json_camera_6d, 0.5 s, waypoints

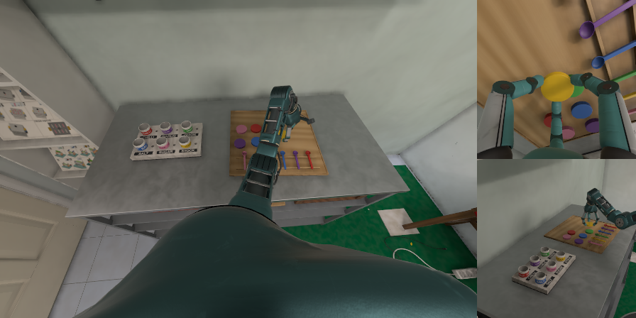R 214 -122 763, 2 55 84, -86 43 -27, 50, tips 0 -32 152, 30 17 152, -29 17 152. Base. Camera 639, 0 -54 -84
{"arm": {"position": [0.214, -0.122, 0.763], "rotation": [0.509, 0.717, -0.476, -0.861, 0.434, -0.267], "gripper": 0.050, "thumb": [0.000, -0.032, 0.152], "index": [0.030, 0.017, 0.152], "middle": [-0.029, 0.017, 0.152]}, "base": [0.000, 0.000, 0.000]}

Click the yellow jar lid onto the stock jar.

{"arm": {"position": [0.020, -0.143, 0.751], "rotation": [0.802, 0.493, -0.337, -0.597, 0.678, -0.428], "gripper": 0.035, "thumb": [0.000, -0.014, 0.145], "index": [0.007, 0.005, 0.142], "middle": [-0.007, 0.004, 0.142]}, "base": [0.000, 0.000, 0.000]}
